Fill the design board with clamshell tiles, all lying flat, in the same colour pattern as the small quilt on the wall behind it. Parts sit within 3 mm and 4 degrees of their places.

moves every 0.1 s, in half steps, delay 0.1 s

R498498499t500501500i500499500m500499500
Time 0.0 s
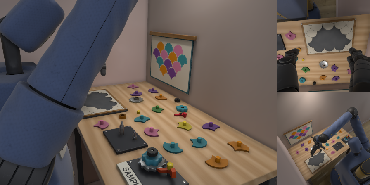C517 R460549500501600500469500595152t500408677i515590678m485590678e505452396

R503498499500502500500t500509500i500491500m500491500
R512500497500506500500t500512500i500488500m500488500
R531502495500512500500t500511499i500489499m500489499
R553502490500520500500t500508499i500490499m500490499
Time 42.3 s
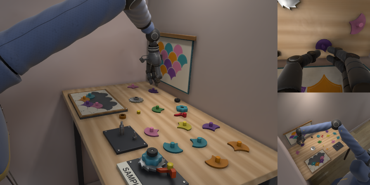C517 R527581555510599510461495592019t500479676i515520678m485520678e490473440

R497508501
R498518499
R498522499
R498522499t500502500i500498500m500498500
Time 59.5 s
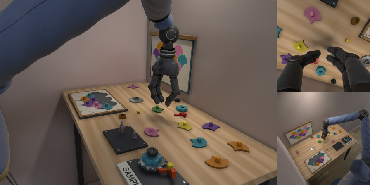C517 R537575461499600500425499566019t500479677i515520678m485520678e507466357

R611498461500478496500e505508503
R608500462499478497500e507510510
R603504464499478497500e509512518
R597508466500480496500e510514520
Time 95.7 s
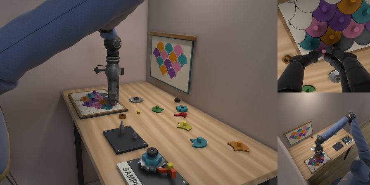C517 R474587496500600501489499599005t500485676i515514678m485511677e506468396

hold
R497500501500496500500t500501500i500498499
R497498501500492500500t500499500i500499500
R497498501501492498500t500498500i500502500m500502500
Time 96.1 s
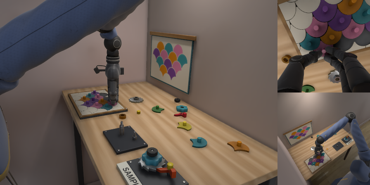C517 R474587497500600501486499599006t500485676i515514678m485511677e506468396

Rt500497500i500503500m500503500
R498492499500502500500t500496500i500504500m500505500
R501480498500508500500i500504500
R508460493i500503500m500505500e491480481
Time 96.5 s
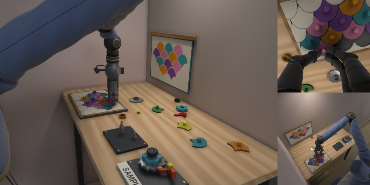C517 R475585496500600501487499599013t500481676i515518678m485515677e506467395

R521446483500496500500t500499501i500502500m500504501
R551450462500490500500t500499501m500504501
R581466441500486500500e505492418
R595480429498484499500t500499500e507498413
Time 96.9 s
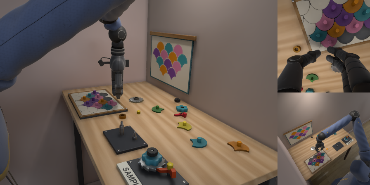C517 R486576488500600501481499598018t500479677i515520678m485519678e505462381

R595488429498486499500e509506420
R597494430498486499500e507510424
R597498428498484499500e505512427
R596500428499484497500e505514432
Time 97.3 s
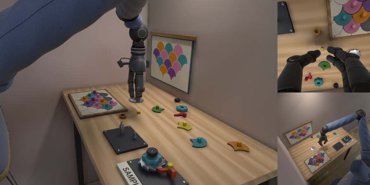C517 R508575472499600501469499595019t500479677i515520678m485520678e506464364

R595498429499486497500e503512437
R597496430499486497500e500512443
R597496430499484497500e499512449
R597498430499484497500e499512455
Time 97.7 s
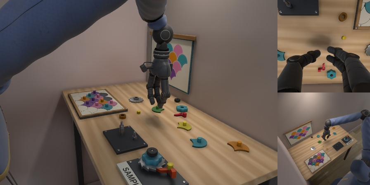C517 R533575453499600501457499590019t500479677i515520678m485520678e506467350

R597498430499486497500e500512462
R597496428499486497500e500512467
R597496428497484496500e500512471
R597498428497484496500e501512478
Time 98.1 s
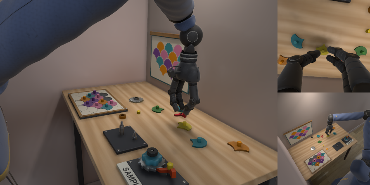C517 R552575439499600500448499585019t500479677i515520678m485520678e506469341

R597498430499486497500e502510486
R596498432499486497500e504510491
R597498430498484495500e506510496
R590502434498484495500e507512503
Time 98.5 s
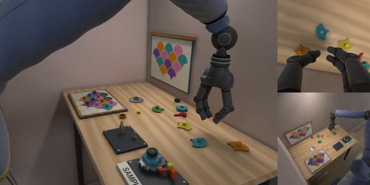C517 R574575423499600500438499579019t500479677i515520678m485520678e506471338

R583508440499486497500e511516510
R566516453499490497500e515518511
R546522468497492496500
R520518485
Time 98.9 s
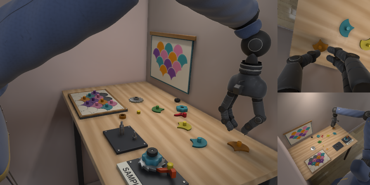C517 R589579412499600500431500573019t500479677i515520678m485520678e508474339

R504510495
R498504499
R497500501
hold
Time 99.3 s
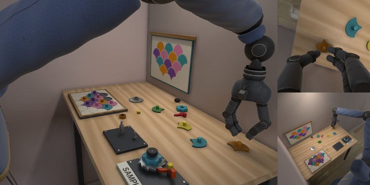C517 R590581411500600499431501573019t500479677i515520678m485520678e509475339

hold
hold
hold
R497494501
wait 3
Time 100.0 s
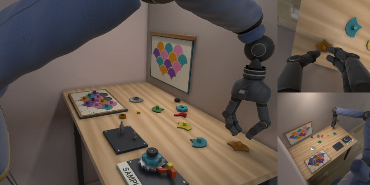C517 R590581412500600499431501573019t500479677i515520678m485520678e509474339

R497506501
R495514502
R496520500
R497520501
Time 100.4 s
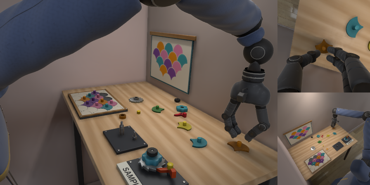C517 R590584412500600499431501573019t500479677i515520678m485520678e510476339

R497518501t500503499i500497499m500498499
R497514501t500503500i500497500m500497500
R497510501t500505500i500495500m500496500
R497504501
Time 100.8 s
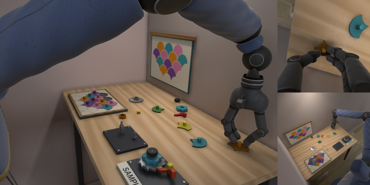C517 R590588412500600499431501573013t500482676i515517678m485517678e511478338

Rt500501500i500499500m500501500
Rt500503499i500498499m500498499
Rt500504499i500497499m500497499
hold
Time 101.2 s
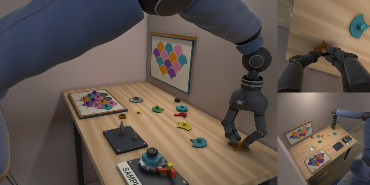C517 R590589412500600499431501573008t500485676i515515678m485515677e511478338

Rt500502499
R497488501i500497499
R496476503t500502499m500499500
R489456508500502500500e493482510
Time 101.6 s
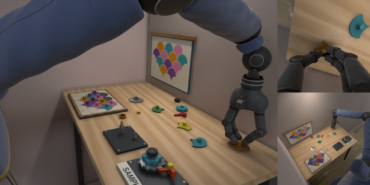C517 R590586412500600499431501573007t500485676i515515678m485513677e510478338

R478440518e488474512
R452436542500504500500e486472511
R427446561500508500500e490476513
R414464575500508500500e494482517
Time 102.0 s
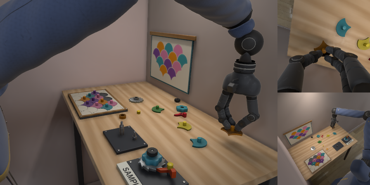C517 R581574420501600499434501575006t500485676i515515678m485513677e506470339

R410482579499506502500e499490522
R409492581499506502500e503494526
R407496580499508502500e504494529
R407498580501508503500e504496533
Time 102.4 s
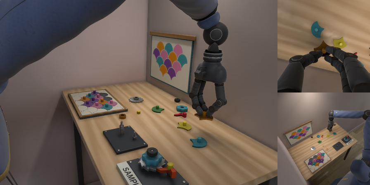C517 R561572438501600499438502579006t500485676i515515678m485513677e506467345

R407498582501506503500i500496499e505498536
R407498580501506503500e506498540
R407498582502506501500e505496546
R407498582502508501500i500497499e505496551
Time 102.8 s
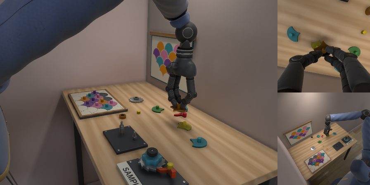C517 R541572456501600499442502582006t500485676i515514678m485513677e506465354

R407496580501508503500e504496557
R409498581501506503500e503498561
R409498581501506503500e503498565
R409498581500506500500e501498569
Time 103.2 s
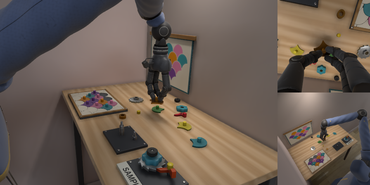C517 R521572474501600499447501585006t500485676i515514678m485513677e505462368

R409496581500508500500e497498572
R407498580501508503500e495500573
R407498580501506503500e494500574
R410498579502506501500e490500577
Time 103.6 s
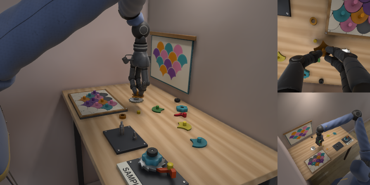C517 R501572492501600499452501588006t500485676i515514678m485513677e503461386

R410498579502508501500e486500582
R407496580500506500500e483502585
R409498581500506500500e480504586
R409502581502508501500e477508587
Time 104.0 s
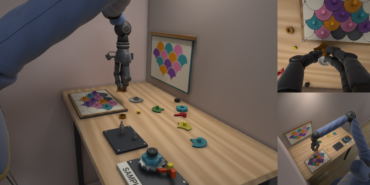C517 R481572510501600499456502590006t500485676i515514678m485513677e498460405

R411506578502506501500e476510586
R416514571500506500500e478516585
R426526565500506500500e481522579
R451538543502506501500e494528555
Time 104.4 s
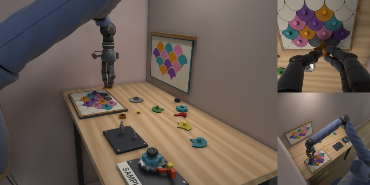C517 R462576526501600498461502592006t500485676i515514678m485513677e492462425

R475542521e506532529
R490530507e512526512
R497516501e509516504
hold
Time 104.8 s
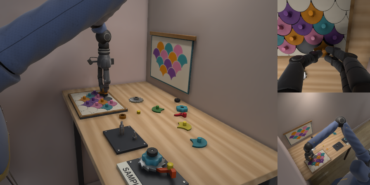C517 R459583529501600499463501593006t500485676i515514678m485513677e493466429

hold
R497498501
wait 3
R498500499
hold
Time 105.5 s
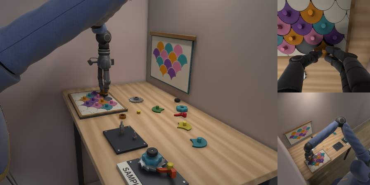C517 R459584529501600500462501593006t500485676i515514678m485513677e493467429

hold
hold
R493500497501510498500
R487502494501516498500
R488502497501512498500
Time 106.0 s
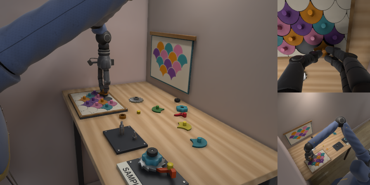C517 R459584528501600500467500594006t500485676i515514678m485513677e494467429

R496500500
R497502501
R497504501
R497506501
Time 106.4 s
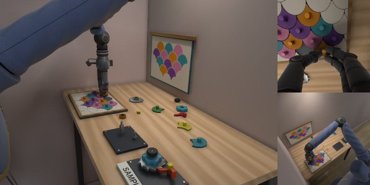C517 R458585528502600500470500596006t500485676i515514678m485513677e494468429

R497506501
R497506501500498500500
R497504501500496500500
R497502501
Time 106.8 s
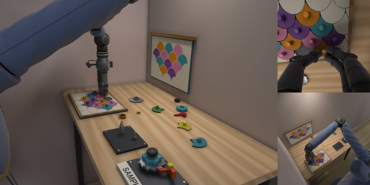C517 R458587528502600500469500595006t500485676i515514678m485513677e494469430

hold
hold
R498498499498496499500t500501500
R497496501498492499500i500499500
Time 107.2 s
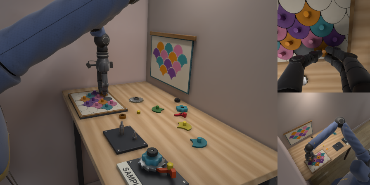C517 R458587528502600500467501595006t500485676i515514678m485513677e494469430

R497498501501492498500t500499500i500501500m500501500
R497498501501494498500t500498500i500502500m500503500
R498490499500502500500t500496500i500504500m500504500
R498480499500510500500e498492495
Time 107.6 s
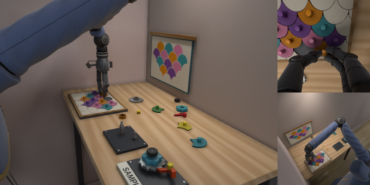C517 R458586528502600500465501594011t500483676i515516678m485515677e494468430

R507462490500512500500t500497500i500503500m500503501e498482481
R517448477500512500500t500498500i500502500m500503501e503478464
R541452451500516500500t500498500m500503501e508468435
R562464428500518500500e507456413
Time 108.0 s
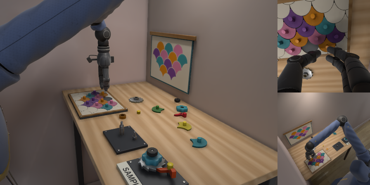C517 R463577522502600500475500597017t500480676i515519678m485518678e494462420

R573480415499518502500e519472403
R575490411499520502500e531496404
R575496414498520499500e535510406
R575498414498520499500m500501500e530512408
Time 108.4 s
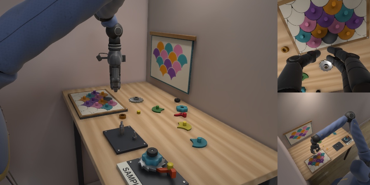C517 R481574503501600500490500599018t500479676i515520678m485519678e500459398

R573498415498520499500e525512408
R574498413498520499500e523512409
R574496413498520499500e518514409
R576496412498520499500e516516408
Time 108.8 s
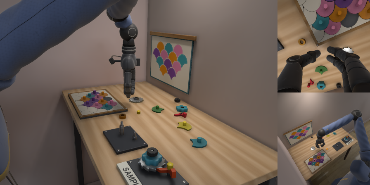C517 R498574483501600500505500600019t500479676i515520678m485520678e505462376

R576498412498518499500e513518411
R575500414498518499500e504510416
R575498414498520499500e485490423
R573496415498520499500e484490426
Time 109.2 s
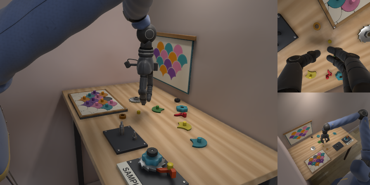C517 R515575463500600500520500598019t500479676i515520678m485520678e505463357

R574494413499520497500e493508424
R576496412499520497500e500520425
R575498414500520500500e498522433
R575498414498520499500e498522437
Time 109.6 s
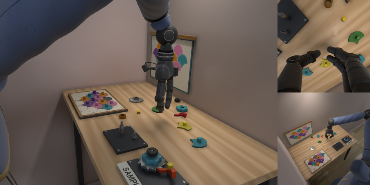C517 R533575443500600500535500594019t500479676i515520678m485520678e503465340

R575498414499520497500e497524441
R575498416499520497500e497524446
R572504417498520499500e498526453
R566508425498518499500e500524462
